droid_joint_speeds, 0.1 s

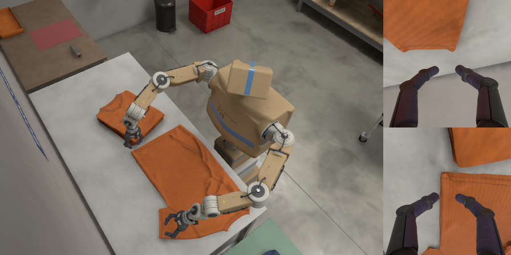R joints 105 12 -122 48 -74 27 -53, 536 -267 106, 5 0 -100, -100 0 -5, 30, tips 0 -24 146, 0 23 147. L joints 87 30 -95 62 -41 -2 2, 646 218 87, 56 -32 -77, 50 87 0, 30, tips 0 23 146, 0 -23 147. Torso joints 467. Base. Camera 853 626 1558, -36 -45 -82, -80 60 3

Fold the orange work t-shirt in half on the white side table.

[0.03, 0.01, 0.11, -0.02, -0.11, -0.06, -0.06, 0.76, 0.000, 0.000, 0.000, 0.000, 0.000, 0.000, -0.12, 0.04, 0.42, 0.02, -0.24, -0.18, -0.21, 0.76, 0.000, 0.000, 0.000, 0.000, 0.000, 0.000, -0.081, 0.000, 0.000, 0.00]
